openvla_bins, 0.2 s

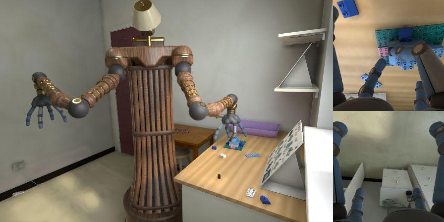R -790 70 1227, 4 98 20, 26 18 -95, 195, tips 0 -110 179, 109 0 179, 0 109 179, -109 0 179. L 483 193 1400, 4 98 19, -14 -19 97, 20, tips 0 20 178, 122 0 174, 0 -20 178, -123 0 174. Base. Camera 566, -4 -98 -20

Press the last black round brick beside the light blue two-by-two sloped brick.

128 128 128 128 128 128 255 128 128 128 128 128 128 128 128 128 128 128 128 119 128 108 127 114 125 33 128 129 128 133 128 124 128 127 128 122 128 124 128 128 128
